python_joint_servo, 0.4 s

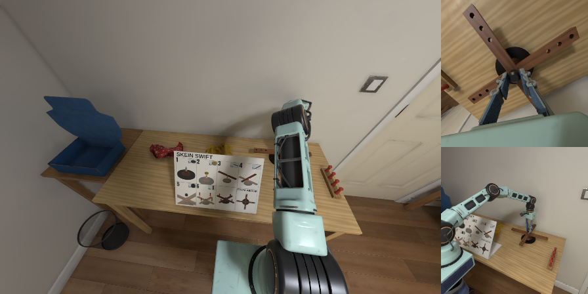R joints 1 71 -37 51 -143 -68 -12, 670 -179 115, -2 0 -100, 32 95 -1, 29. Torso joints 393. Base. Camera 0 144 780, 68 8 -73, 11 -99 0
arm.servo_j([0.013, 1.245, -0.641, 0.894, -2.491, -1.183, -0.214])
arm.gripper.move(0.029)
torso.move(0.393)
base.move(0.000, 0.000, 0.000)

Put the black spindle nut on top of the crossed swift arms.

arm.servo_j([0.020, 1.261, -0.639, 0.876, -2.488, -1.182, -0.212])
arm.gripper.move(0.000)
